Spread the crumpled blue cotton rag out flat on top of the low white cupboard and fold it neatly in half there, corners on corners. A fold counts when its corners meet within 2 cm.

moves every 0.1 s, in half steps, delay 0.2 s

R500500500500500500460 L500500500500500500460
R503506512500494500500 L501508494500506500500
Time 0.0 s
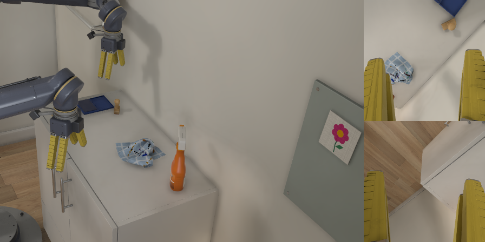C532 R435719530500600500530500595110e353675506 L450717669500600500530500595110e426670751

R509518533500484500500 L504520482500516500500
R515530556500474500500 L509534471500528500500
R520536574500466500500 L511546463500536500500
R523540586500460500500 L511552459500540500500
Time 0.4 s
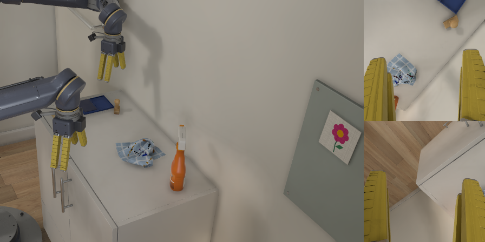C532 R437722536500600500520500598095e356678509 L451721665500600500541500591095e426674747

R524544589500458500500e544544543 L510554456500542500500e498564453
R524544589500458500500e542546547 L510556456499544497500
R521546590500458500500e540544550 L510556456499544497500
R524544589500458500500e541542553 L512554457499544497500
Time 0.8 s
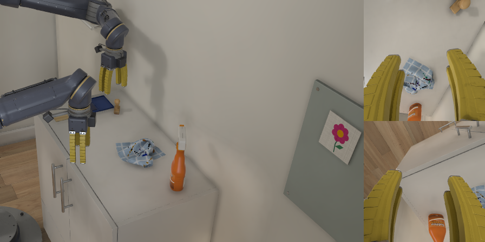C532 R442732555500600500489500599071e365686518 L453733656499600500567500574071e426687737

R524544589500458500500e540544557 L513554455500544500500
R522544588501460498500 L512556457500542500500
R523544586501460498500 L512554457499542497500
R522540579500462500500 L510548460499540497500
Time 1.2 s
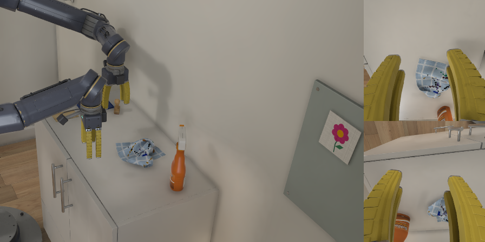C532 R447741574500600500459500591071e374695530 L456744647499600500587501549071e424698725

R518532569500468500500 L509540467499534497500
R510522545500480500500 L507528477499522497500
R504510520501492498500
R501502503501498498500 L501502498
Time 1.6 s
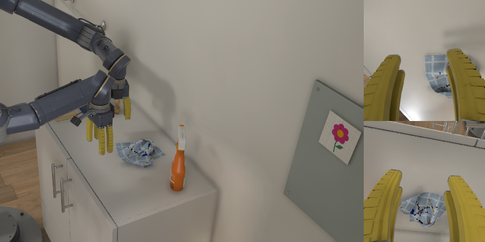C532 R450748589499600500439500579071e380700541 L458753640499600500597500526071e422706717

hold
L500500500500500500475
L503510488
L507530470
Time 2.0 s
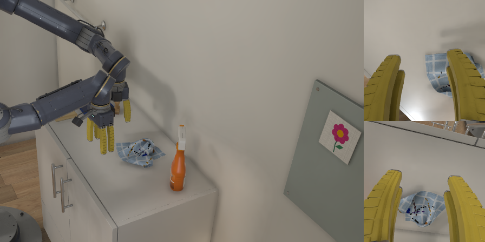C532 R451748589500600500438500579071e380701541 L458754639500600500597500526071e421706717

L509552453500502500500
L512564442
L511566445
L508562460499502497500
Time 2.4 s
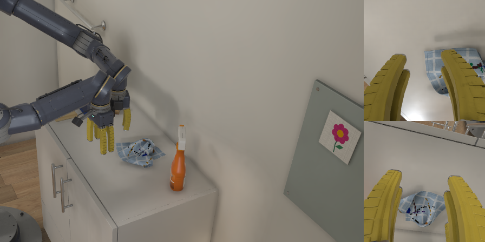C532 R451748589500600500439500579071e380701541 L460763631499600500597501525047e419710706

L504554478
L502546492
L501530498
L499516502
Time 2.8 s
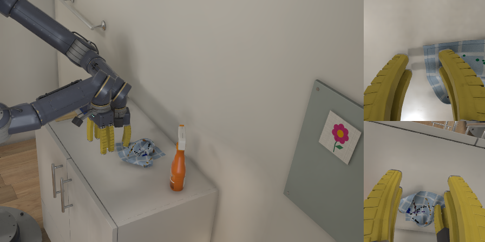C532 R451748589500600500439500579071e380701541 L461775625500600500597500524046e415715698

L499508502
R502500501
L499508502501500503460
L499508502501500503460
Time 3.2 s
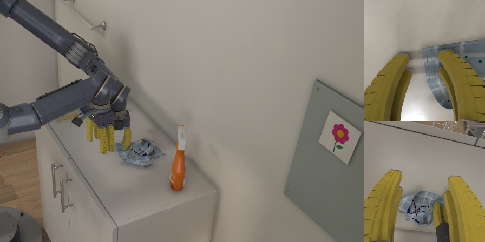C532 R451748589500600500439500579071e380701541 L461776625501600500597499524046e415715698

L501508503499500502460
R500500500 L501508503
L504508502
L504510502501500503460
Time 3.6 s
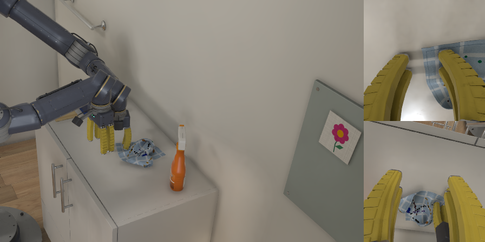C532 R451748589500600500439500579071e380701541 L462776625501600500597499524040e415715698

L503508504
L501506503
hold
hold
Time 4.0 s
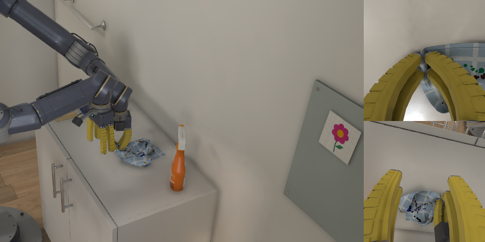C532 R451748589500600500439500579071e380701541 L462776625500600500597500523001e415715697

hold
R494502504500498500500 L490498511500504500500
R484504510500494500500e494512499 L475488528500510500500
R474506518500490500500 L462474546500518500500
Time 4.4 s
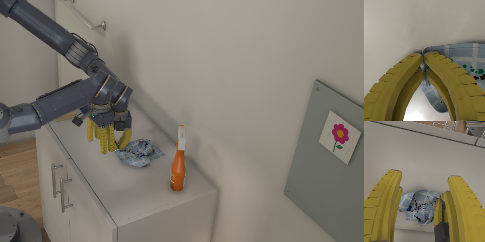C532 R450748589500600500438500579071e380701541 L462776626500600500597500522000e415715698

R466508524500488500500 L454464555500524500500
R462508524500488500500 L451462561500526500500
R460508528500486500500 L451462565501528503500e501500582
R455510529499484502500 L461462568501532503500
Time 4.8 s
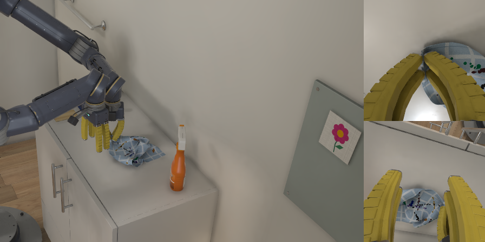C532 R444750594501600500432500573071e377704539 L452770637501600500600499507000e416717715

R448512535501482503500 L474460574501538503500
R441514540502480501500e486520498 L500464575501542503500
R437514543500478500500e487524500 L530472572501544503500
R442512539499480502500 L544480561502540501500
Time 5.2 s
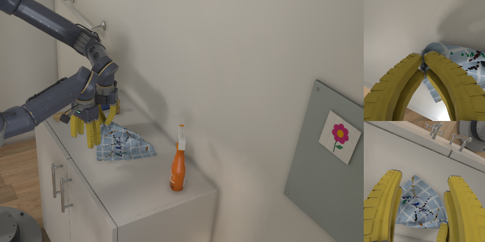C532 R433752601501600500423500564071e375707538 L447762652501600499598499480000e416715732

R454510531501482503500 L543484549502534501500
R468508520501488503500 L531490533502522501500
R487504509 L515496514500510500500
hold
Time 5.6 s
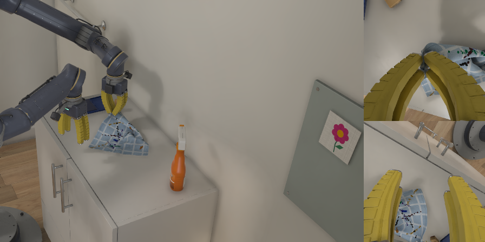C532 R422755608500600500415500553071e373709538 L456758663500600500590500457000e416712738

hold
hold
hold
hold
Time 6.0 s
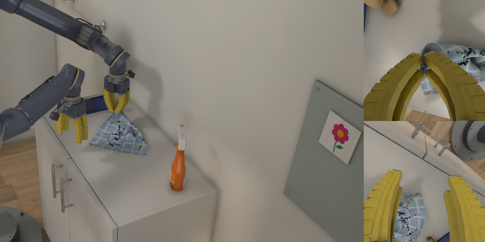C532 R422755608500600500415500553071e373709538 L456758663500600500590500456000e416712738

hold
hold
hold
hold
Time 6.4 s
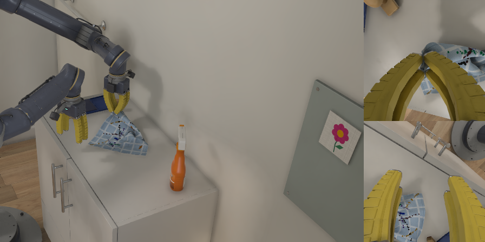C532 R422755608500600500415500553071e373709538 L456758663500600500590500456000e416712738

hold
hold
hold
hold
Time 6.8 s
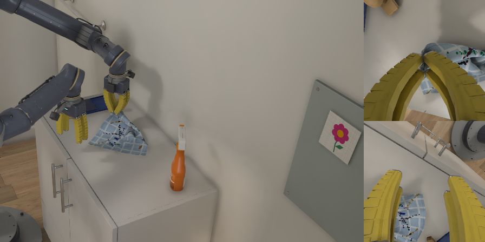C532 R422755608500600500415500553071e373709538 L456758663500600500590500456000e416712738

hold
hold
hold
hold
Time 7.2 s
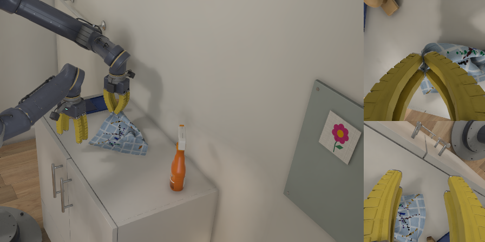C532 R422755608500600500415500553071e373709538 L456758663500600500590500456000e416712738

hold
hold
hold
hold
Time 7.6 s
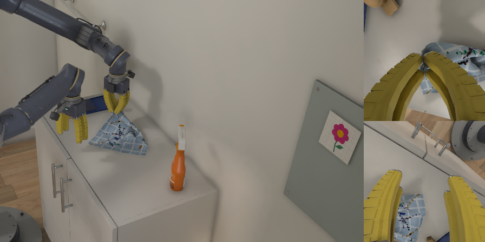C532 R422755608500600500415500553071e373709538 L456758663500600500590500456000e416712738

hold
hold
hold
hold
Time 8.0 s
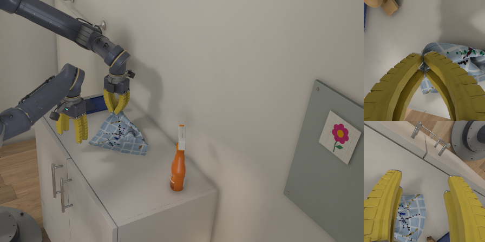C532 R422755608500600500415500553071e373709538 L456758663500600500590500456000e416712738

hold
hold
hold
hold
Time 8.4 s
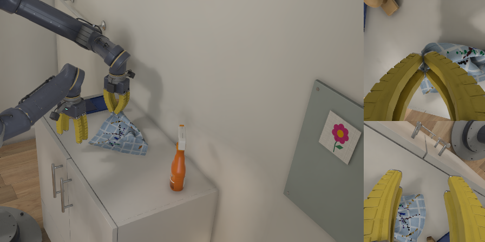C532 R422755608500600500415500553071e373709538 L456758663500600500590500456000e416712738

hold
hold
hold
hold
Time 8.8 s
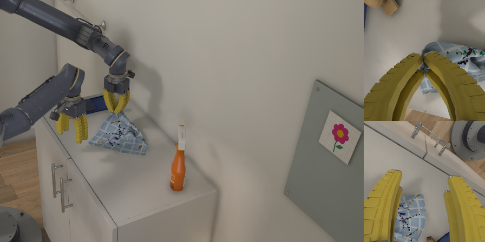C532 R422755608500600500415500553071e373709538 L456758663500600500590500456000e416712738

hold
hold
hold
hold
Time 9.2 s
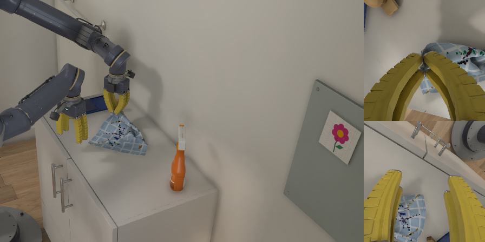C532 R422755608500600500415500553071e373709538 L456758663500600500590500456000e416712738

R510512520500494500475
R522526542500486500500
R532538562500482500500e521540568
R537542571501478498500e521544581
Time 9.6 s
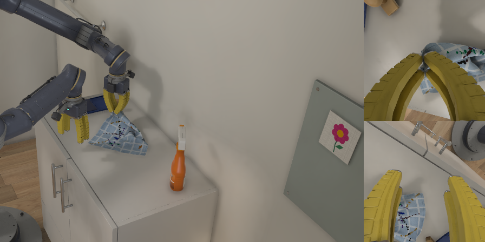C532 R424757613499600500413499549068e375711543 L456758663500600500590500456000e416712738

R537544575501476498500e519542585
R535544570499478497500e516536583
R528546553499484497500e506536567
R519546534501490498500
